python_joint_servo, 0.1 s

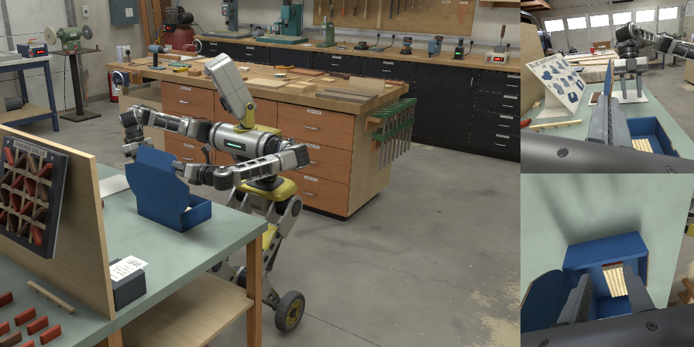R joints 113 45 -95 92 -59 85 -42, 461 -151 944, 1 37 -93, -100 0 -1, 39. L joints 114 42 -118 70 23 68 66, 538 104 1055, -1 -100 0, -95 1 -32, 2. Torso joints 235. Base. Camera 1608 1257 1650, -74 -56 -37, -60 80 1
right.servo_j([1.977, 0.792, -1.656, 1.597, -1.027, 1.485, -0.735])
right.gripper.move(0.039)
left.servo_j([1.981, 0.726, -2.067, 1.219, 0.397, 1.181, 1.151])
left.gripper.move(0.002)
torso.move(0.235)
base.move(0.000, 0.000, 0.000)

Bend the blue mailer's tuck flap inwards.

right.servo_j([1.937, 0.830, -1.598, 1.395, -0.909, 1.529, -0.921])
left.servo_j([1.909, 0.795, -1.948, 1.306, 0.286, 1.122, 0.657])
left.gripper.move(0.000)
